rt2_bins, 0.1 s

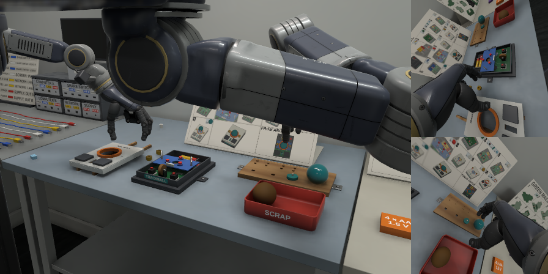R 458 -293 153, 0 0 -100, 100 0 0, 63, tips 15 8 124, 24 85 125, 7 86 126, -10 40 66, -21 40 59. L 397 131 94, -2 0 -100, -55 84 1, 67, tips 15 -7 125, 24 -88 126, 6 -89 125, -10 -40 65, -21 -39 59. Base. Camera -270 -466 382, 83 45 -32, 48 -88 0

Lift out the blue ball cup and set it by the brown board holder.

0 128 128 128 128 128 128 88 128 128 128 128 128 128 128 128 128 128 128 128 128 128 128 130 120 129 129 129 143 74 128 128 128 128 128 128 128 128 128 128 128 128 128 128 128 128 128 128
